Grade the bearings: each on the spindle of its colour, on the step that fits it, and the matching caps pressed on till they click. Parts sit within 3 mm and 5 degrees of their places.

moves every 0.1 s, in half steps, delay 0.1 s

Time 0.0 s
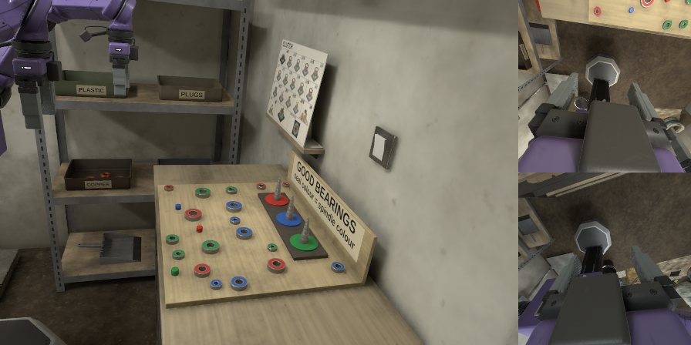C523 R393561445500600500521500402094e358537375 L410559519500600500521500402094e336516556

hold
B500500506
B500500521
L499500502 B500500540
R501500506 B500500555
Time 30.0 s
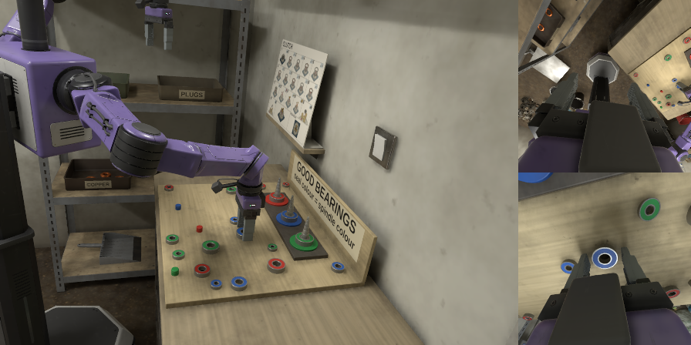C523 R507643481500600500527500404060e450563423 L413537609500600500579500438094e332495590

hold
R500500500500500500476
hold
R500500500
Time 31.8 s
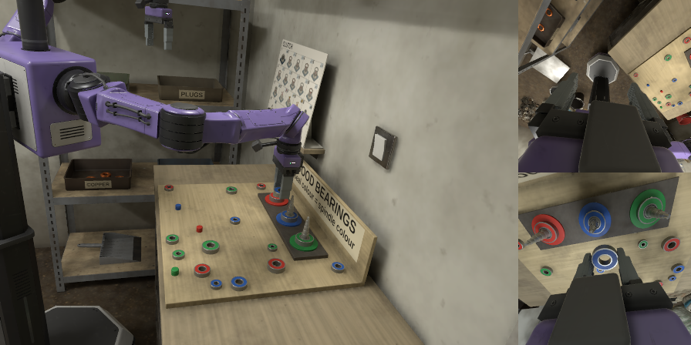C523 R533616498499600500527500404045e469555444 L413537609500600500579500438094e332495590

R531518518
hold
hold
hold
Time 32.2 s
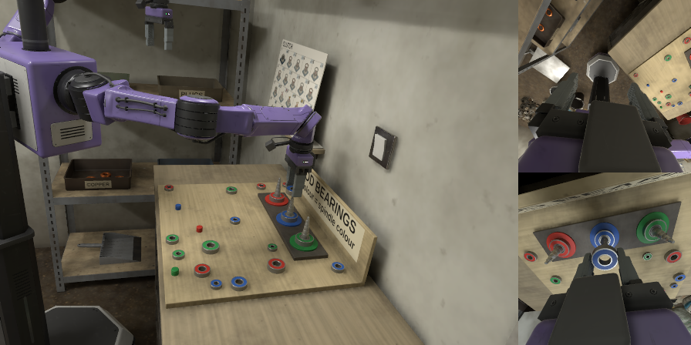C523 R540618504500600500527500404045e474553453 L413537610500600500579500438094e332495590

R497500501
hold
hold
hold
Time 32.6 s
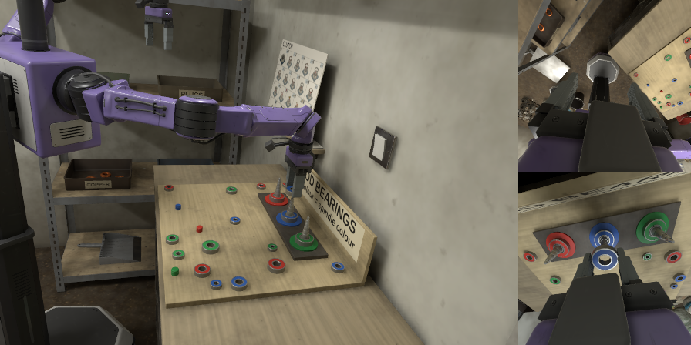C523 R540618503500600500527500404045e473553453 L413537609500600500579500438094e332495590

hold
R497500501
hold
R499500502
hold
R500498500
R500506500
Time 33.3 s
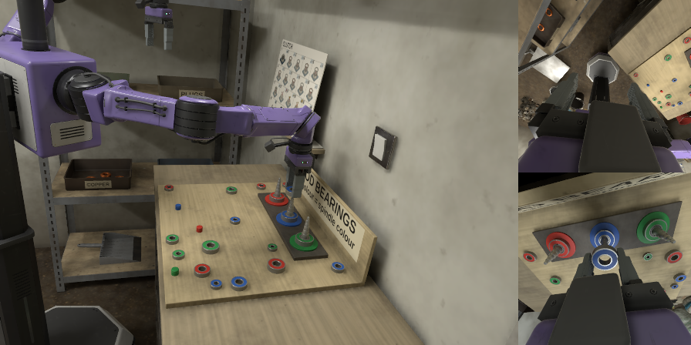C523 R540618504500600500527500404045e473553453 L413537609500600500579500438094e332495590

R500524500
R500548500
R500570500
R501574498
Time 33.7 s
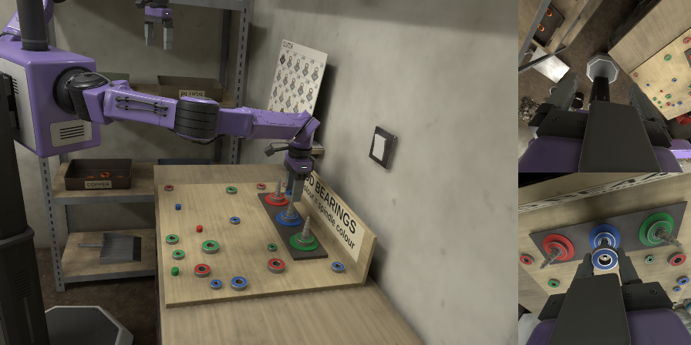C523 R540623504500600500527500404045e474553454 L413537609500600500579500438094e332495590

R501562498
R498546499
R497534501
R498526499
